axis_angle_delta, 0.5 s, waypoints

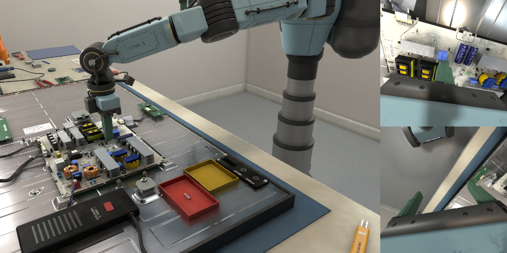R 414 81 1104, 0 0 -100, 0 100 0, 110. L 549 517 862, 1 -1 -100, -71 70 -1, 0. Camera 170 1226 1245, 19 -88 -43, -98 -20 -3

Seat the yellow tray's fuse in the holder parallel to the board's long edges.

right position: 0.0 0.0 0.0
left position: 0.0 0.0 -0.4; rotation: 0.18 0.54 -0.82 0.4
